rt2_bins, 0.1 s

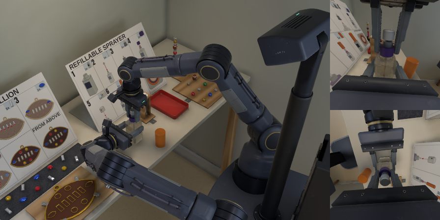R 547 -115 125, 0 0 -100, 97 -23 0, 31. L 546 -121 70, -22 -96 -14, -97 22 0, 49. Base. Camera -91 856 1214, 34 -66 -67, -89 -46 0

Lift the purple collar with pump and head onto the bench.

0 128 128 128 128 127 170 252 128 128 128 128 128 128 163 128 128 128
